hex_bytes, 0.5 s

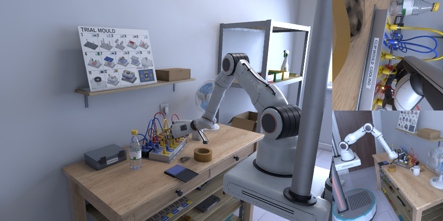R 59 577 1520, -20 56 80, -97 0 -24, 0, tips 20 51 155, 26 79 159, 10 64 89, -15 62 79, -31 60 72. Base. Camera 641, 0 25 97, 100 0 0

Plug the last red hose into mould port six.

82F7F27E1800800800FFF800800800800800800800800800800800800800800800800800800
